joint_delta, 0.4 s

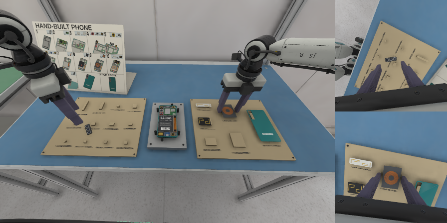R joints 102 37 -116 81 -77 74 -144, 540 -245 20, 0 0 -100, 6 -100 0, 66. L joints 99 65 -93 108 -85 94 -13, 429 326 98, 0 0 -100, 82 57 0, 63. Torso joints 377. Base. Head 2 50. Camera 147 3 454, 65 2 -76, 3 -100 0

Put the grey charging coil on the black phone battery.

R499500500500500500500485 B500500500
